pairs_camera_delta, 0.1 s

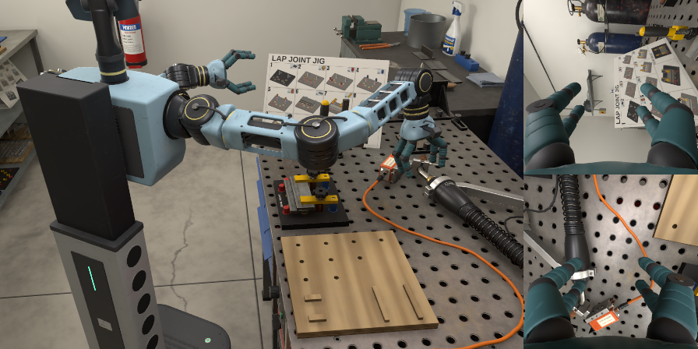R 408 -23 1191, 22 90 39, -94 29 -15, 75, tips 19 -46 131, 19 45 131, -19 45 131, -19 -45 131. L -38 -318 1428, 94 -18 30, 1 87 49, 79, tips 19 48 131, 19 -48 131, -19 -47 131, -19 47 131. Base. Camera 777, -1 -85 -53

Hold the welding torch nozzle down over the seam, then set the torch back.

R: position x=+7 y=+7 z=+0 rotation rx=+0.2 ry=-0.2 rz=+0.4 grip=-1 thumb thumb_x=+0 thumb_y=+0 thumb_z=+0 index index_x=+0 index_y=+0 index_z=-1 middle middle_x=+0 middle_y=+0 middle_z=+0 ring ring_x=+0 ring_y=+0 ring_z=-1 | L: position x=+8 y=+3 z=-3 rotation rx=+0.2 ry=-0.2 rz=+0.3 grip=+1 thumb thumb_x=+0 thumb_y=+0 thumb_z=-1 index index_x=+0 index_y=+0 index_z=+1 middle middle_x=+0 middle_y=+0 middle_z=+0 ring ring_x=+0 ring_y=+1 ring_z=+0 | base forward=+1 left=+0 turn_left=+0.0
